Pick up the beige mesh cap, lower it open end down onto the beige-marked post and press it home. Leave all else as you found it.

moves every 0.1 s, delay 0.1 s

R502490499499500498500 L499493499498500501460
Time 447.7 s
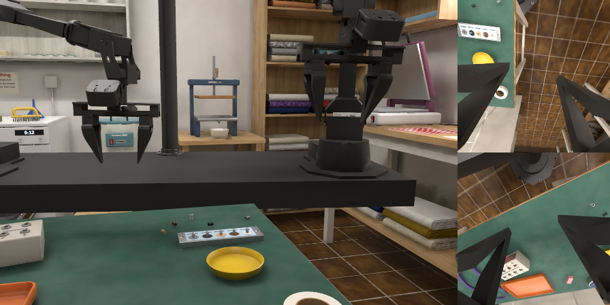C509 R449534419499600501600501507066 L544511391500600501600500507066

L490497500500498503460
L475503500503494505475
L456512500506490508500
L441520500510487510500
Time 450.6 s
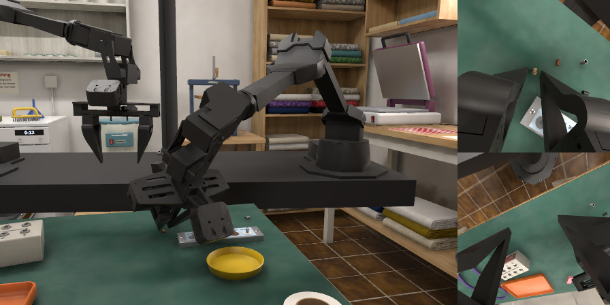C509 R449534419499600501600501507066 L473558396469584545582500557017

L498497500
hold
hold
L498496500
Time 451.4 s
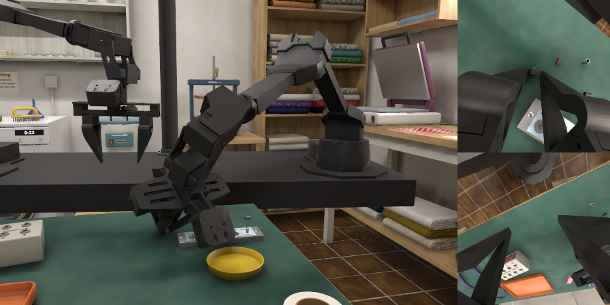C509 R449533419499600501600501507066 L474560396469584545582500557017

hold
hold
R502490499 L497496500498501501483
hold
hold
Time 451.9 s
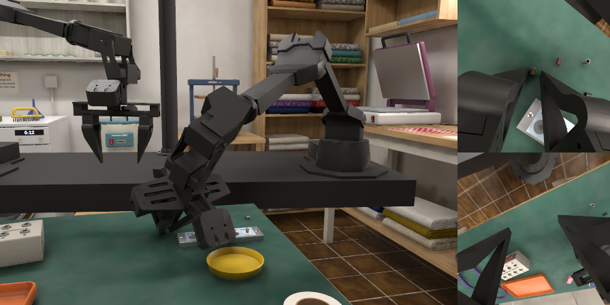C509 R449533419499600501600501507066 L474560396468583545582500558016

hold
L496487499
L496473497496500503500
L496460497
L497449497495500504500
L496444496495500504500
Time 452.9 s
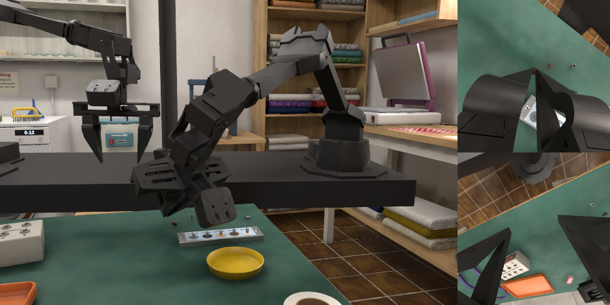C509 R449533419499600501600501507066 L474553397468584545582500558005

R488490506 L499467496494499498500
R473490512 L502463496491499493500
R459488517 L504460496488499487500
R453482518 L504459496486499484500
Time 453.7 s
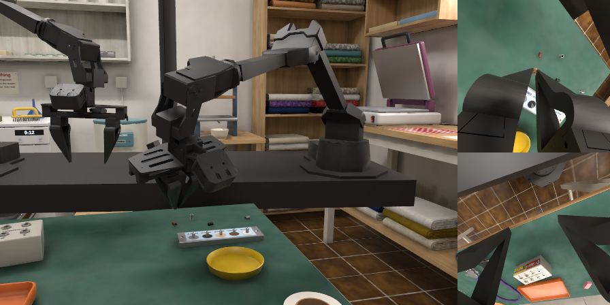C509 R429535428497600501600503507066 L479549397495595532578483561005

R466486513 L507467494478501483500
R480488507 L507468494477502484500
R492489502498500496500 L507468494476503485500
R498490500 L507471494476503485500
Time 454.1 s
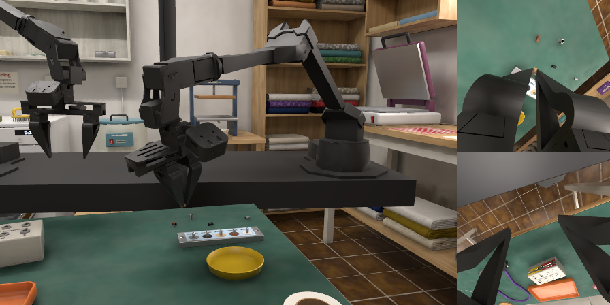C509 R419534432498600501600502507066 L482547396517598514574478564005

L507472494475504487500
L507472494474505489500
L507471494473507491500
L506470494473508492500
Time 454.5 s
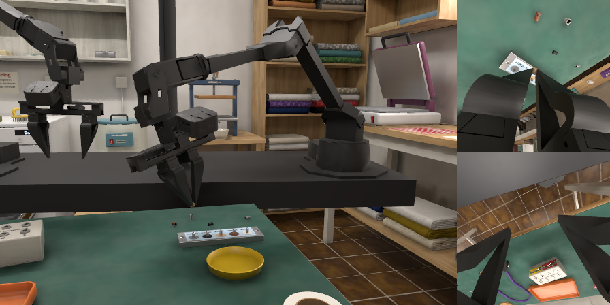C509 R418534432498600501600502507066 L486546395535593492572478565005

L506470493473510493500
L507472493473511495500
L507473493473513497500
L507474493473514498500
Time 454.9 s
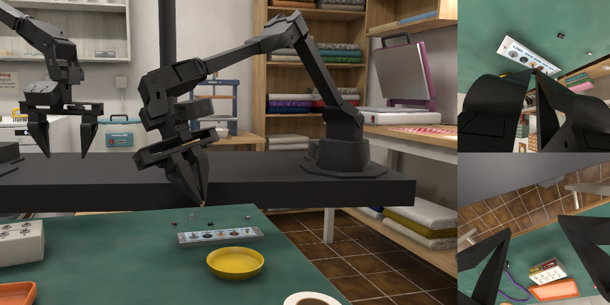C509 R418534432498600501600502507066 L489544394544583466577486563005

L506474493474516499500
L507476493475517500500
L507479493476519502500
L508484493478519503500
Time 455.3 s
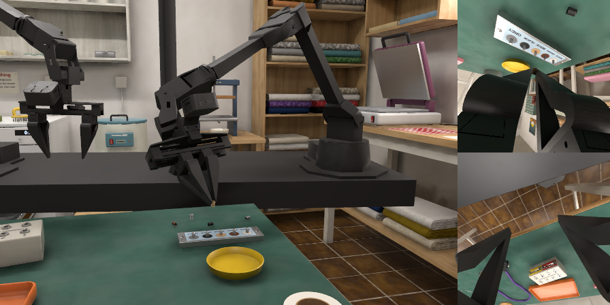C509 R418534432498600501600502507066 L493543392540569440585496552005

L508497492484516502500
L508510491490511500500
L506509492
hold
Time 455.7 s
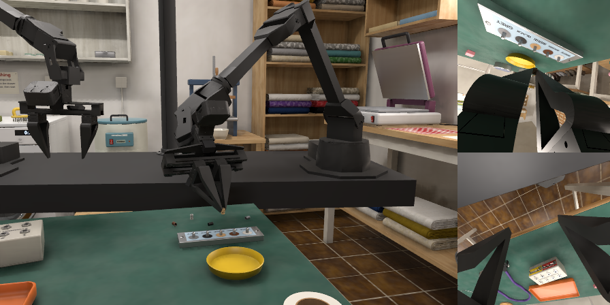C509 R418534432498600501600502507066 L496546390530559425592503539005

hold
hold
hold
L496491498495507501500
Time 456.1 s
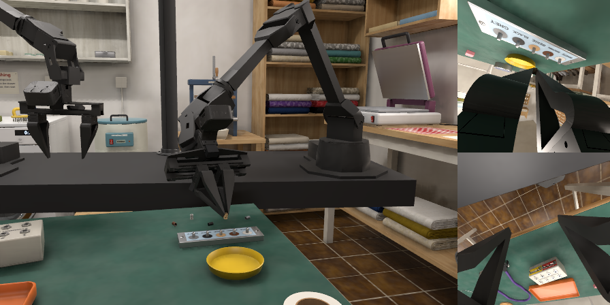C509 R418534432498600501600502507066 L497547390529558424593503538005

L492485499491513501500
L490485500488519501500
L489486501488522500500
L490493502489521499500
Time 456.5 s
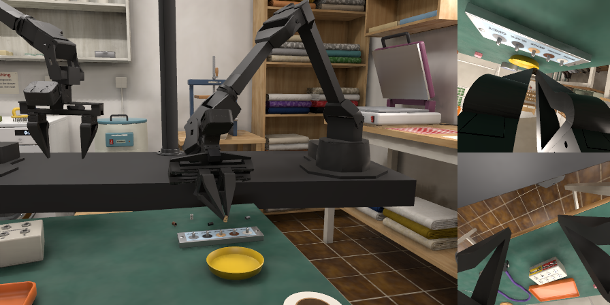C509 R418534432498600501600502507066 L496548390521552417596503526005

L493503502492518497500
L493504502494512497500
L495504501496508498500
L496504501
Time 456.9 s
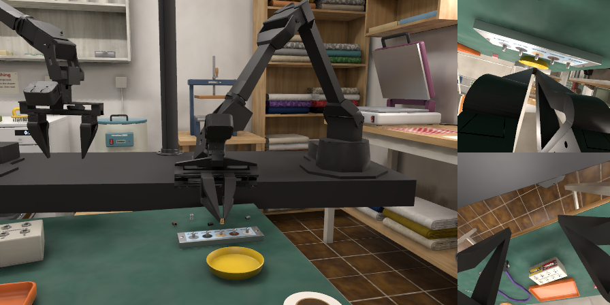C509 R418534432498600501600502507066 L495550390508545411600502509005

hold
hold
hold
L500500499
L501502498
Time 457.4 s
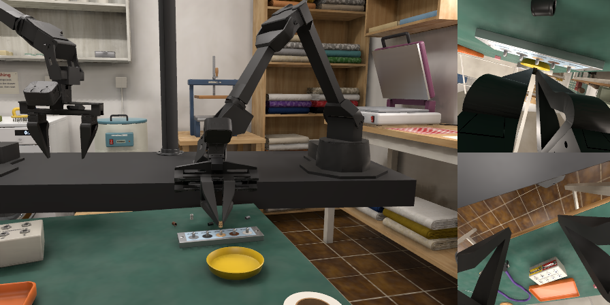C509 R418534432498600501600502507066 L494551390506544410600501507005

L500502497
L499501497
L498500497
L498500498
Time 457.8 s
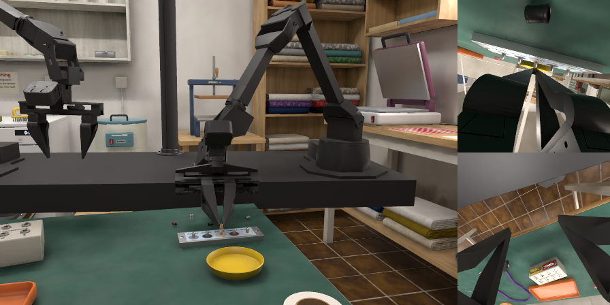C509 R418534432498600501600502507066 L495552390506544410600500507005

L499501499
L501503500
hold
hold
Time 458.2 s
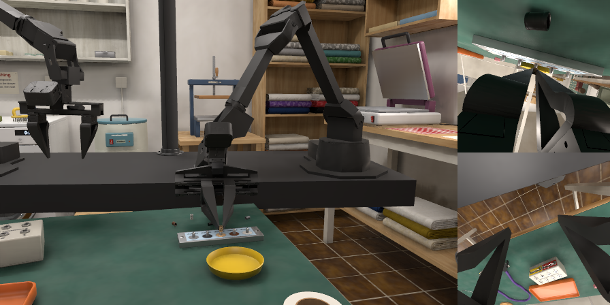C509 R418534432498600501600502507066 L495553390505544410600501506005

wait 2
L499499500
L498499500
L499501500
L501503500
L502505502
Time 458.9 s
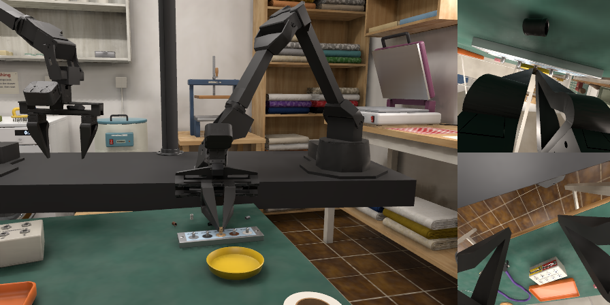C509 R418534432498600501600502507066 L494553390505544410600501506005

L502506503
hold
hold
hold
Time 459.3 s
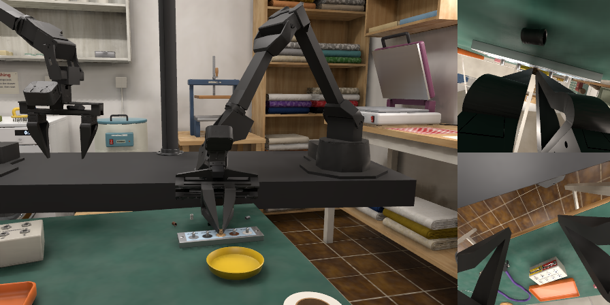C509 R418534432498600501600502507066 L494554390505543410600502506005

L502503503501500499510
hold
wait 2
L501494502500499501500
L498477501499500503500
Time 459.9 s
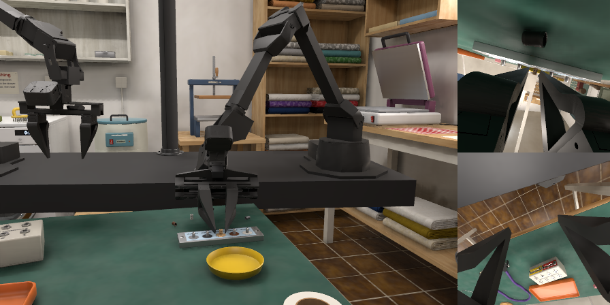C509 R418534432498600501600502507066 L494554390505543410600501506015

L496459504498500504500
L495440508496500504500
L493429514
L494430520
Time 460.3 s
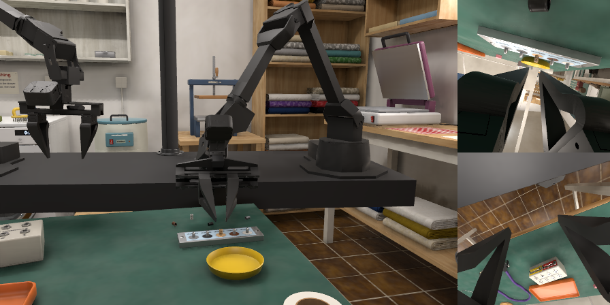C509 R418534432498600501600502507066 L494547392505543410600501506015

L496442519
L497458514
L499471507498499504500
hold
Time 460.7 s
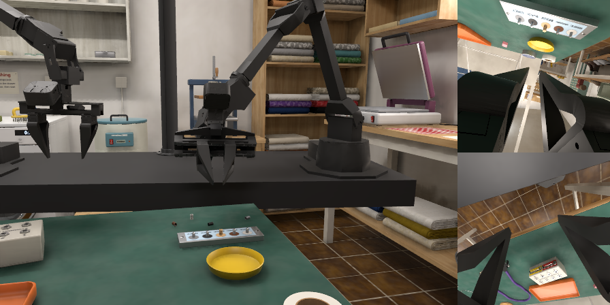C509 R418534432498600501600502507066 L493535397504542409600502506015

hold
L499483500
hold
hold
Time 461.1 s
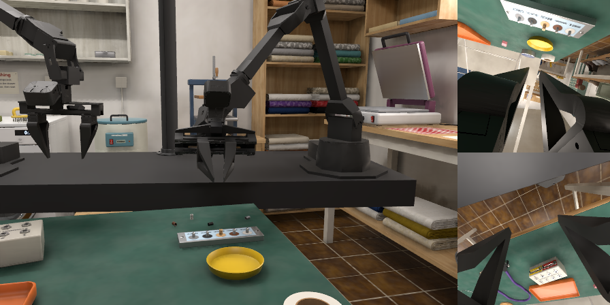C509 R418534432498600501600502507066 L494535398505542409600502506015

hold
hold
hold
hold
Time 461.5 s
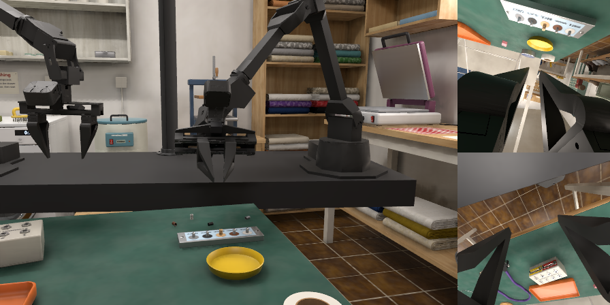C509 R418534432498600501600502507066 L493535398505542409600502506015

hold
hold
hold
hold
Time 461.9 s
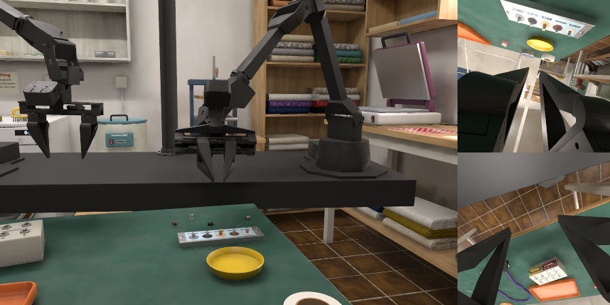C509 R418534432498600501600502507066 L494535398505542409600502506015

done
